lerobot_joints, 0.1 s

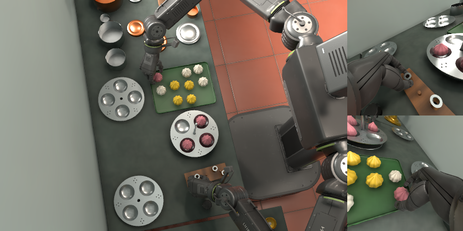R joints 81 64 -103 88 125 -45 -42, 506 -276 25, -20 17 -97, 64 77 0, 27, tips 12 12 104, 13 67 105, 6 36 62, -8 34 55, -18 33 50. L joints 89 59 -119 127 31 -35 96, 442 119 37, -7 -40 -91, -98 18 0, 7, tips 13 -25 105, 13 -52 106, 5 -37 62, -8 -34 55, -18 -33 50. Torso joints 672. Base. Camera 553 270 1402, -5 -27 -96, -98 20 0
{"right_j1.pos": 81.2, "right_j2.pos": 64.2, "right_j3.pos": -103.1, "right_j4.pos": 87.9, "right_j5.pos": 125.3, "right_j6.pos": -45.0, "right_j7.pos": -42.2, "right_grip.pos": 33, "right_thumb_x.pos": 12.4, "right_thumb_y.pos": 11.9, "right_thumb_z.pos": 104.4, "right_index_x.pos": 12.8, "right_index_y.pos": 66.7, "right_index_z.pos": 105.3, "right_middle_x.pos": 5.6, "right_middle_y.pos": 36.2, "right_middle_z.pos": 62.3, "right_ring_x.pos": -8.0, "right_ring_y.pos": 33.8, "right_ring_z.pos": 55.0, "right_little_x.pos": -17.8, "right_little_y.pos": 32.7, "right_little_z.pos": 49.9, "left_j1.pos": 89.1, "left_j2.pos": 59.3, "left_j3.pos": -118.7, "left_j4.pos": 126.8, "left_j5.pos": 30.8, "left_j6.pos": -35.4, "left_j7.pos": 96.0, "left_grip.pos": 8, "left_thumb_x.pos": 12.9, "left_thumb_y.pos": -25.0, "left_thumb_z.pos": 104.7, "left_index_x.pos": 12.8, "left_index_y.pos": -51.9, "left_index_z.pos": 105.9, "left_middle_x.pos": 5.2, "left_middle_y.pos": -36.6, "left_middle_z.pos": 62.4, "left_ring_x.pos": -8.2, "left_ring_y.pos": -33.7, "left_ring_z.pos": 55.4, "left_little_x.pos": -18.0, "left_little_y.pos": -32.9, "left_little_z.pos": 50.4, "t1.pos": 671.6, "forward.pos": 0.0, "left.pos": 0.0, "turn_left.pos": 0.0}

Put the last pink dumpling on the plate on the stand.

{"right_j1.pos": 81.0, "right_j2.pos": 64.2, "right_j3.pos": -102.9, "right_j4.pos": 87.9, "right_j5.pos": 125.1, "right_j6.pos": -45.0, "right_j7.pos": -42.2, "right_grip.pos": 25, "right_thumb_x.pos": 12.4, "right_thumb_y.pos": 16.9, "right_thumb_z.pos": 104.4, "right_index_x.pos": 12.7, "right_index_y.pos": 61.7, "right_index_z.pos": 105.3, "right_middle_x.pos": 5.6, "right_middle_y.pos": 36.2, "right_middle_z.pos": 62.4, "right_ring_x.pos": -8.0, "right_ring_y.pos": 33.8, "right_ring_z.pos": 55.0, "right_little_x.pos": -17.3, "right_little_y.pos": 32.8, "right_little_z.pos": 50.1, "left_j1.pos": 89.1, "left_j2.pos": 59.3, "left_j3.pos": -118.7, "left_j4.pos": 126.7, "left_j5.pos": 30.8, "left_j6.pos": -35.3, "left_j7.pos": 96.0, "left_grip.pos": 0, "left_thumb_x.pos": 12.9, "left_thumb_y.pos": -28.8, "left_thumb_z.pos": 104.5, "left_index_x.pos": 13.8, "left_index_y.pos": -46.9, "left_index_z.pos": 104.0, "left_middle_x.pos": 5.2, "left_middle_y.pos": -36.6, "left_middle_z.pos": 61.3, "left_ring_x.pos": -7.8, "left_ring_y.pos": -33.8, "left_ring_z.pos": 55.2, "left_little_x.pos": -18.0, "left_little_y.pos": -32.9, "left_little_z.pos": 49.4, "t1.pos": 671.8, "forward.pos": 0.0, "left.pos": -0.1, "turn_left.pos": 0.0}
